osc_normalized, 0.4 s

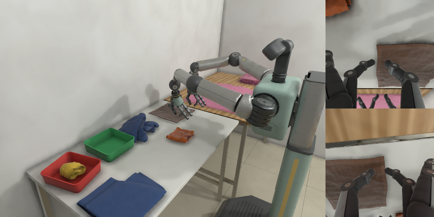R 655 -250 67, -3 0 -100, -100 3 3, 23, tips 0 -21 145, 23 101 131, 0 20 147, -23 101 131. L 653 -21 69, -1 -20 -98, 99 -11 1, 22, tips 0 21 145, 23 -102 129, 0 -19 147, -23 -103 129. Base. Camera -90 1233 764, 52 -75 -41, -82 -57 0

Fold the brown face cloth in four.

[0.011, 0.002, -0.001, 0.000, 0.000, 0.000, 0.64, 0.000, 0.000, 0.000, 0.000, 0.000, 0.000, 0.000, 0.000, 0.000, 0.000, 0.000, 0.000, 0.030, -0.017, -0.011, -0.022, 0.011, 0.087, 0.64, 0.000, 0.000, 0.000, 0.000, 0.000, 0.000, 0.000, 0.000, 0.000, 0.000, 0.000, 0.000, 0.000, 0.000, 0.000]
